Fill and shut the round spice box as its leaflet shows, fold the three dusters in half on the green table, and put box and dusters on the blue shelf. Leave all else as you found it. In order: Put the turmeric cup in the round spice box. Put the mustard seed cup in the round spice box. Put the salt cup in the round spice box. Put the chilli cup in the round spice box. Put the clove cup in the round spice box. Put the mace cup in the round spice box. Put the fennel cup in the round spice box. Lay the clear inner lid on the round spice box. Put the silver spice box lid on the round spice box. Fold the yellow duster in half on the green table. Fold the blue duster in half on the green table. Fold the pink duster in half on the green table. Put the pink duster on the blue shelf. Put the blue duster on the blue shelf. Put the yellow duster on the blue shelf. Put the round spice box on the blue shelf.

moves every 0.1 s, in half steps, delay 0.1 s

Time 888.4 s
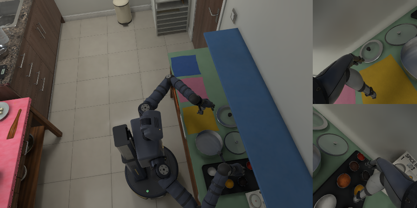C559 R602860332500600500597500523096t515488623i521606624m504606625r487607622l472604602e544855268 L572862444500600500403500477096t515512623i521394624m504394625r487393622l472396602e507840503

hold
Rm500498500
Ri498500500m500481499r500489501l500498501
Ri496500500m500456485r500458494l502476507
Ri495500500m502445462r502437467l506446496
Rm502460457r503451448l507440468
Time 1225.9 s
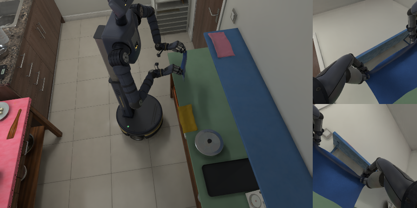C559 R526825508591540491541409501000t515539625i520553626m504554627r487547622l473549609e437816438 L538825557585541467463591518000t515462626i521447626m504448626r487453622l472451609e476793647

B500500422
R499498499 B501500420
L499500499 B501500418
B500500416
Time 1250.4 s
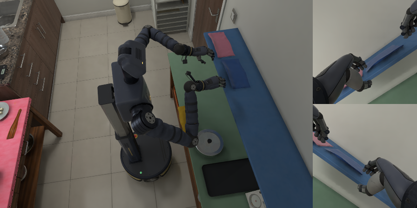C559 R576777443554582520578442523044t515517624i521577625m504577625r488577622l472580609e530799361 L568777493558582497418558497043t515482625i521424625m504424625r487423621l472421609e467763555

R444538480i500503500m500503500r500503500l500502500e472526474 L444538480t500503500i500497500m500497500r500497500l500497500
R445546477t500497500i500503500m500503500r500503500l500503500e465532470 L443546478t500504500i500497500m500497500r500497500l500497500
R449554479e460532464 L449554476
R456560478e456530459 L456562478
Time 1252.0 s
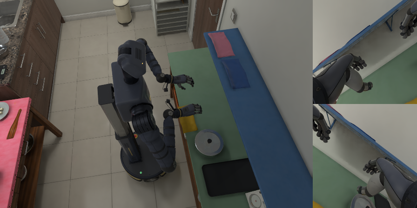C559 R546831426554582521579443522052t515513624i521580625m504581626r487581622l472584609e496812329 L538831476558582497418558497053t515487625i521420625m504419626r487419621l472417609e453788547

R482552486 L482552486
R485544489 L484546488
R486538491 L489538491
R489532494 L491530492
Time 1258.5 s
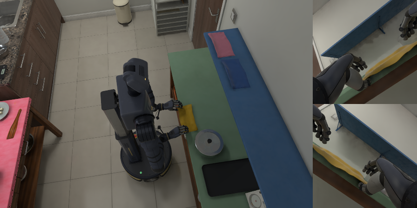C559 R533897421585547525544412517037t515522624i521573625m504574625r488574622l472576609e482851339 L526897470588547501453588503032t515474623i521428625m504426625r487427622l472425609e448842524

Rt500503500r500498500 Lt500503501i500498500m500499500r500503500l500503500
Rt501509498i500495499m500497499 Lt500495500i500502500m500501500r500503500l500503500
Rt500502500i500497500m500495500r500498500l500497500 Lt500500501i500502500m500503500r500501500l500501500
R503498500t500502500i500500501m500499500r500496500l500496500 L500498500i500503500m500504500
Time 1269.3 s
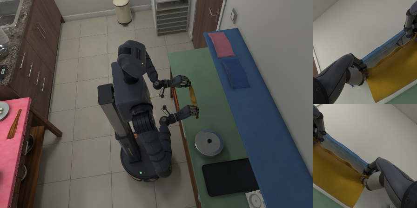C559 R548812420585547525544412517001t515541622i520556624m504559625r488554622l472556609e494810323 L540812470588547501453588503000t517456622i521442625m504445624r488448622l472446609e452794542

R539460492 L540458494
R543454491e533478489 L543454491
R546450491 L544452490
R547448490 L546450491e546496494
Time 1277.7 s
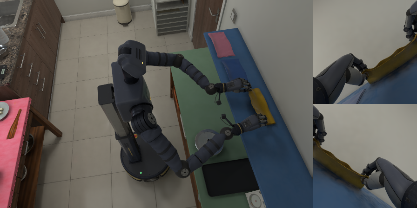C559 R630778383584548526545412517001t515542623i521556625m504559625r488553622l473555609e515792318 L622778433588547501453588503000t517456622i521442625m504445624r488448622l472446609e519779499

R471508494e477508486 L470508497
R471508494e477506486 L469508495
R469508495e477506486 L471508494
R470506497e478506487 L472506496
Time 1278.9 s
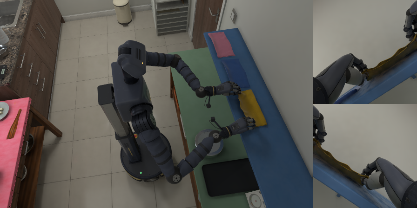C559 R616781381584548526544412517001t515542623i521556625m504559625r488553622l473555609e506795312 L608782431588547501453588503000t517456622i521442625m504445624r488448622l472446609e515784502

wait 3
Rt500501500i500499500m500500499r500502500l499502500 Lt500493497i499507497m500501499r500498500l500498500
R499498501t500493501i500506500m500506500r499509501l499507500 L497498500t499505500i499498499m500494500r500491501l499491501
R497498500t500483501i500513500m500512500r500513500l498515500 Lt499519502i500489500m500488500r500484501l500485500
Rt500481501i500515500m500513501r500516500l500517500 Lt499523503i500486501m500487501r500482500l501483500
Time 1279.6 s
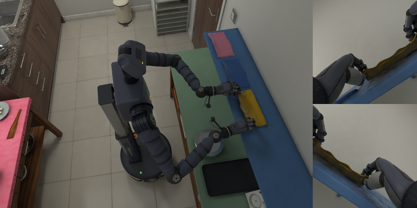C559 R616781381584548526544412517008t515538624i521559625m504562625r487559622l472560609e506794312 L608781431588547501453588503001t516458622i521441624m504441624r488442622l471440610e515784503

R497498500 L497498500m500488501r500488499
R497498500r500507500l501506500 Li500495500l501493499
R497500500 L497498500
R497500500
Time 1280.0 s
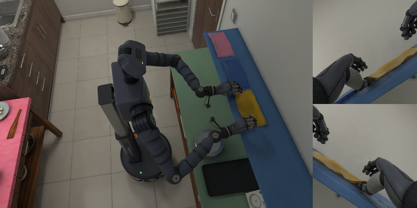C559 R616781381584548526545412517036t515522624i521572625m504573625r487572622l472575610e505794312 L608781431588547501453588503036t515478624i521428625m504427625r488427621l473425609e515784503

R497498500 L496500501
R497498500
R497498500 L497498500
R497498500 L497498500
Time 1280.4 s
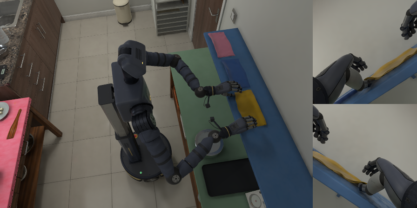C559 R615781381584548526545412517036t515521624i521572625m504573625r487573622l472575610e505794311 L607781431588547502453588503037t515479625i521427625m504427625r488427621l473424609e515784503

R494498500 L494498500
R490500498 L492500500
R486500496 L486500496
R482498498 L480500496
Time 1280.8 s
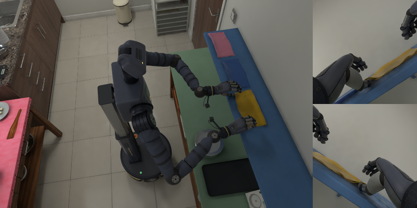C559 R614781381584548526545412517036t515521624i521572625m504573625r487573622l472575610e504794310 L606781431588547501453588503037t515479625i521427625m504427625r488427621l473424609e515784503

R477500499 L476500497
R473500497 L473498497
R469498495 L471498494501500501500e497500505
R466494495500500503500 L468496494500500506500e500498506
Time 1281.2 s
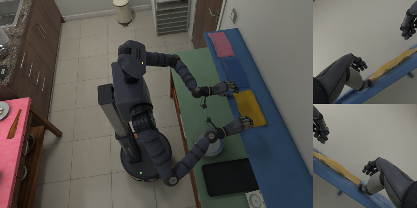C559 R609781380584548526544412517036t515521624i521572625m504573625r487573622l472575610e499794308 L601781430588547501453588503037t515479625i521427625m504427625r488427621l473424609e513786504

R469488495498500513500 L469488495498500515500e501494504
R470484497496500525500 L470482497496500525500e507488502
R473478494494500529500 L472478496496500528500e511482498
R475478496495500531500 L475478496496500528500e513482494
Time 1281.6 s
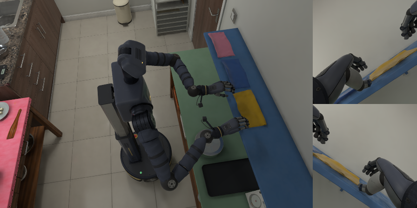C559 R602778379578558525555418519036t515521624i521572625m504573625r487573622l472575610e501780299 L594778429581559500441581501037t515479625i521427625m504427625r488427621l473424609e514783505

R476478497496500528500 L478476496497500527500e515480492
R479480497496500525500 L479478497496500525500e513480491
R483482496496500520500 L482482498497500521500
R486484496496500517500 L487486498498500515500
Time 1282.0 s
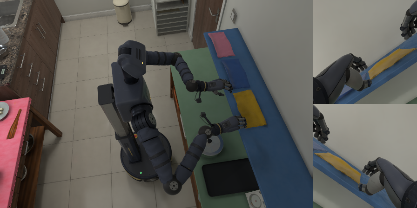C559 R596774378565573522570431521036t515521624i521572625m504573625r487573622l472575610e504768295 L588774428568573498427568499037t515479625i521427625m504427625r488427621l473424609e517779504

R489490499496500514500 L490490498498500513500
R493492501498500510500 L493492498498500510500
R496496501
L499498501
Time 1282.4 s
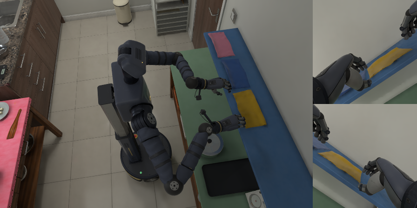C559 R594773378558579521575438522036t515521624i521572625m504573625r487573622l472575610e505765295 L586773427562579497421562498037t515479625i521427625m504427625r488427621l473424609e518778502

hold
hold
R496500501501500501500 L497500503499500501500
R493502501503500503500t500499500i500501500m500501500r500501500l500501500 L491502505497500503500t500501500i500499500r500499500
R486504502503498506500 L484506506496500504500
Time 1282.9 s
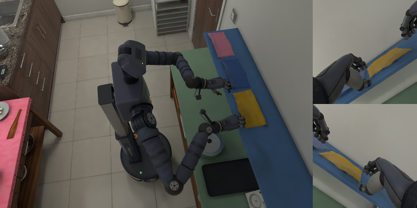C559 R593773378558579521576439521036t515521624i521572625m504573625r487573622l472575610e504765294 L586773428561579497421561498037t515479625i521427625m504427625r488427621l473424609e518779503

R480506505504498507500t500496500i500504500m500503500r500504500l500504500 L478508509494500505500t500504500i500496500m500497500r500496500l500497500
R476508506505498509500m500503500 L474508513493500507500i500497500
R471510507507498510500t500496500i500504500m500504500r500504500l501504500 L469510514491502508500t500503500i500497500m500496500r500497500l500496500
R467510508508498512500t500496500i500504500m500504500r500503500l501504500 L464512516490502509500t500504500i500497500m500496500r500497500l500496500
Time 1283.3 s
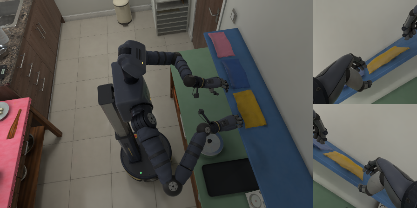C559 R589775379553581525579442521043t515518624i521576625m504576626r487577622l472579610e502762293 L581774430558581493418558495043t515482625i521424625m504424625r487423621l473422609e515781506

R460512509509498513500t500496500r500503500 L458514519488502511500i500497500r500497500e480514526
R456516510510498518500t500495500i500504500m500504500r500504500l500504499 L455516522485502513500t500505500i500495500m500495500r500495500l500496500e476516530
R453520513512498519500 L450520526484502515500t500503500m500497500e470522532
R455528516512498519500t500495500i500505500m500505500r500505500l500505500 L451530533484502515500t500505500i500495500m500495500r500495500l500495500e458528540
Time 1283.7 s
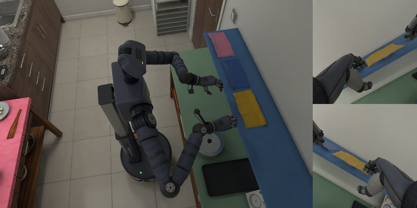C559 R580778381543584532585450518053t515513624i521581625m504581626r487581622l473583609e499759291 L571778434550585483414550491052t515487625i521419625m504419625r487419621l473417609e509786512

R461538522513498521500t500497500i500503500m500503500l500503500 L458540540482502516500i500497500m500497500r500497500e445530549
R470550530514496525500t500495500i500506500m500506500r500506500l500504500 L470552548479502519500t500506500i500495500m500494500r500494500l500495500e433528560
R481560536516496526500t500497500i500503500m500503500r500503500l500502500 L480560556476502519500t500504500m500497500r500497500l500497500e423522567
R488566538514496525500t500494500i500506500m500506500r500506500l500505499 L487564557476504519500t500506500i500494500m500494500r500494500l501498500
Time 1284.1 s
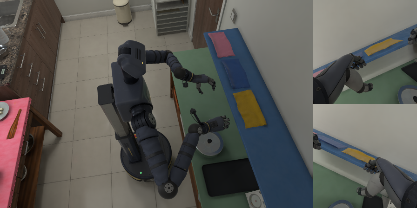C559 R571787387528587541592463515063t515508624i521586625m504586626r487587622l472589609e499762291 L563788442539587470408537486063t515492625i521414625m504414625r487413621l472410609e495791525

R491564538514496525500t500497500i500503500m500503500r500503500l500502499 L490564558478504520500i500496500m500496500r500496500l500497499
R491562535514496525500t500494500i500506500m500506500r500506500l500505498e515538519 L490562555479502519500t500506500i500494500m500494500r500494500l500495498
R491558532514498522500t500496500i500503500m500503500r500503500l500504499e513532518 L489558550479502516500
R491552529512498519500t500493500i500506500m500506500r500506500l500507497e510534518 L488552546481502515500t500505500i500495500m500495500r500495500l500495498
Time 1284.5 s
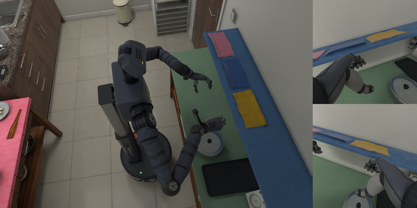C559 R569801395511585551597479514075t515502624i521592625m504592626r487593622l473592608e502771296 L560801454527585455404521483076t515499625i521407625m504407625r487407622l473407608e478792537

R493548528512498519500t500496500i500503500m500503500r500503500l500504498e508534517 L491548543484502515500t500504500i500496500m500496500r500496500l500495498
R493544525512498516500t500494500i500506500m500506500r500506500l499505498 L492544536485502513500t500505500i500495500m500495500r500495500l499495498
R495540521509498513500 L492540534488502511500t500504500i500496500m500496500r500496500l500496498
R495534518506498513500t500495500i499502501m500506500r500505500l500504498 L494534529490502509500t501505500m500495500r500495500l500496498
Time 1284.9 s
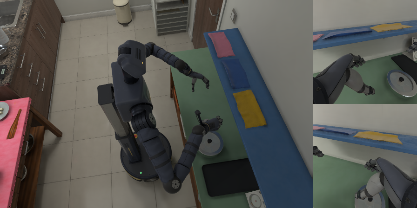C559 R567812402498580559599492515090t515494624i522599625m504599626r487600622l472599605e503778299 L557812463516581443402508483089t514506625i521400625m504401625r487401622l472401605e468789543

R496530517508498512500i499502501 L494528527490502509500i500497500
R496524514505500509500i500502500 L495526521491502508500t500501500
R497520511504500507500 L496522517494500505500
R498514507504500504500 L498514513496500504500
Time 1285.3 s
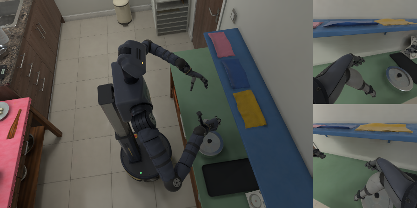C559 R566817405492578562599498515095t515492624i521601626m504602626r487602622l473600604e504781301 L556817467511578438401502484095t515508624i521397625m504398625r487397622l472398604e464787545

R498510504503500503500 L497510508497500503500
R500506503 L498506504
R500502503501500501500 L499502501499500501500
hold
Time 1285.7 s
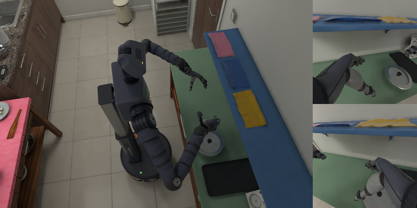C559 R565819406490576564599500515095t515491624i521601626m504602626r487602622l473600604e504782302 L555819468510577437401500484095t515508624i521397625m504398625r487397622l472398604e463786546

R500498500
hold
B500500497
B499500491
B499500483
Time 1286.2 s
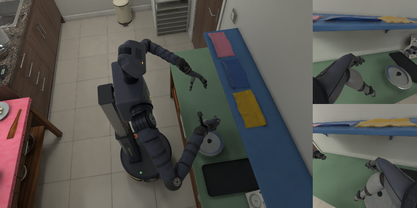C559 R565819405490576564599500515095t515491624i521601626m504602626r487602622l473600604e503782301 L556819468510577437401500485095t515508624i521397625m504398625r487397622l472398604e465786546

B499500476
R499500496 L500498497 B498500470
B497500463
L500500497 B497500457
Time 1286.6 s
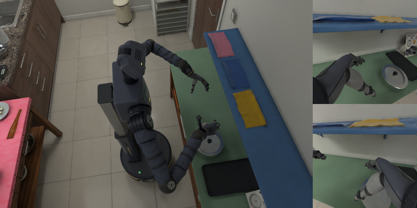C559 R563819396495576565600500507095t515491624i521601626m504602626r487602622l473600604e491782296 L559819459505577436400500492095t515508624i521397625m504398625r487397622l472398604e475786543

B497500452
B497500447
B496500441
B496500436
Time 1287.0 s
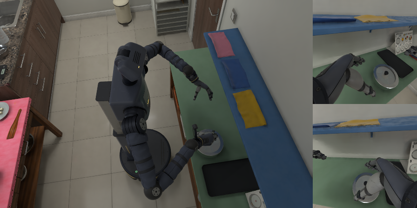C559 R557819377505576565600500492095t515491624i521601626m504602626r487602622l473600604e470782289 L562819440495577436400500507095t515508624i521397625m504398625r487397622l472398604e493786536

R499500499 L499498499 B495500432
B495500428
B495500425
B495500422
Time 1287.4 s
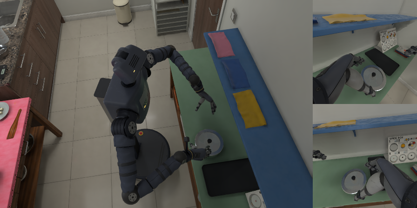C559 R544819354518576562596500471095t515491624i521601626m504602626r487602622l473600604e440782286 L562819414482577439404500528095t515508624i521397625m504398625r487397622l472398604e515786522

B495500419
B495500417
L499500499 B494500415
R497498500 B494500414
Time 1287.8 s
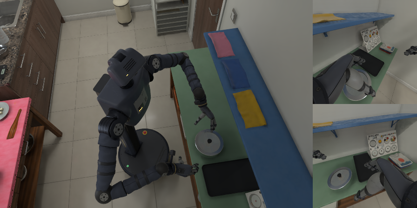C559 R523819330533576556586500449095t515491624i521601626m504602626r487602622l473600604e405782290 L555819385467577445414499550095t515508624i521397625m504398625r487397622l472398604e536786500

R497498500 B494500414
B494500415
B494500415
B495500416
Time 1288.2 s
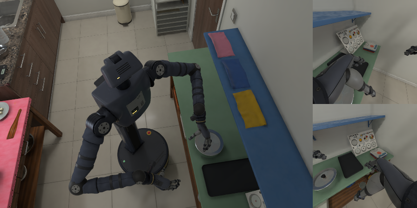C559 R495819312546576546570500429095t515491624i521601626m504602626r487602622l473600604e371782304 L540819357454577455429500571095t515508624i521397625m504398625r487397622l472398604e551787473

B495500418
B494500421
B494500424
B495500427
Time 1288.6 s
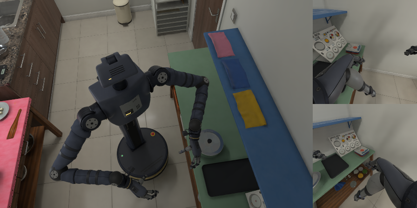C559 R466819302556576533551500414095t515491624i521601626m504602626r487602622l473600604e344782323 L520819334445577467448499586095t515508624i521397625m504398625r487397622l472398604e559787446

B496500431
B496500436
L503500500 B496500441
B496500446
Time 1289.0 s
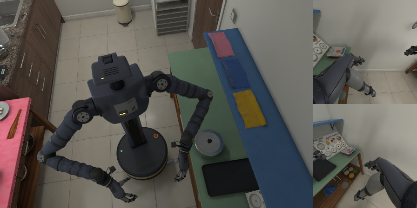C559 R440819299561576521533500406095t515491624i521601626m504602626r487602622l473600604e325782344 L500819320439577479467499594095t515508624i521397625m504398625r487397622l472398604e560786422

R501500501 B496500452
B497500458
L501500501 B497500464
R503500500 B498500470
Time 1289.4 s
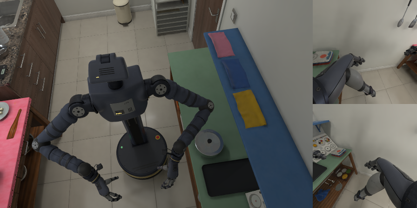C559 R422819301564576512519500402095t515491624i521601626m504602626r487602622l473600604e315782359 L484819313437577488480500598095t515508624i521397625m504398625r487397622l472398604e558786406

B498500477
L501500501 B499500484
R503500500 L503500503 B499500491
B501500497
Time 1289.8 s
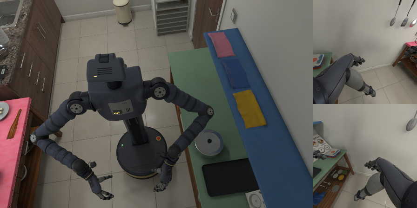C559 R414819302564576508513500401095t515491624i521601626m504602626r487602622l473600604e312782366 L477819310436577492486500599095t515508624i521397625m504398625r487397622l472398604e557786400

B508500500
B519500501
L502502493500500500500 B530500502
B541500504
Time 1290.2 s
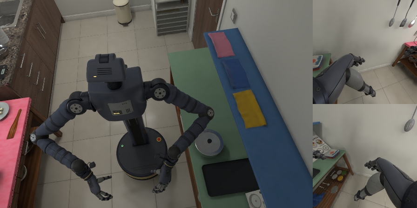C559 R415818298564576507512499401095t515491624i521601626m504602626r487602622l473600604e313782359 L477818306436577492487500599095t515508624i521397625m504398625r487397622l472398604e558786393

B550500504
B558500504
L500502497 B562501503
B565501503
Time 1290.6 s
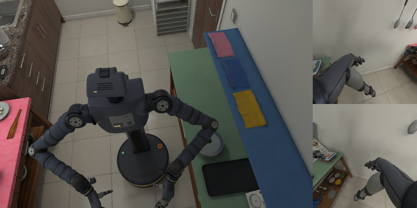C559 R419819275564576508513500401095t515491624i521601626m504602626r487602622l473600604e318782335 L482819283436577491486500599095t515508624i521397625m504398625r487397622l472398604e563786370

B566500501
B565500499
B560500501
B554500501
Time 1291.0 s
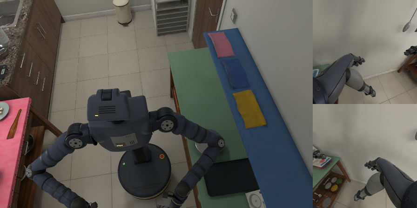C559 R425819246564576509513500401095t515491624i521601626m504602626r487602622l473600604e323782307 L488819255436577491486500599095t515508624i521397625m504398625r487397622l472398604e567786343

B546500501
B537500501
B525500501
B513500500
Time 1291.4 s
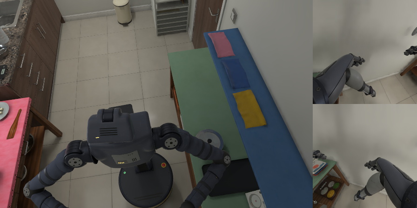C559 R429819227564576509514500401095t515491624i521601626m504602626r487602622l473600604e326782290 L492819236436577491486499599095t515508624i521397625m504398625r487397622l472398604e571786328

R498496507 B504500501
B501500505
B500500512
B501500520
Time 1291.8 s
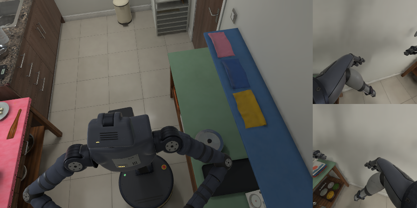C559 R430819227564576510515500401095t515491624i521601626m504602626r487602622l473600604e327782287 L493819236437577490484500599095t515508624i521397625m504398625r487397622l472398604e571786329

B502500527
L504502499 B503500534
R503500500 B503500541
B503500547
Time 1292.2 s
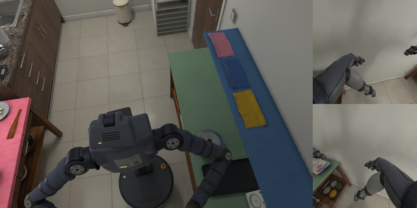C559 R442819224563576515524500403095t515491624i521601626m504602626r487602622l473600604e334782275 L504819240438577485476500597095t515508624i521397625m504398625r487397622l472398604e573786341

B503500553
R501500501500498500500 B504500558
B504501563
R501500499 B505501568
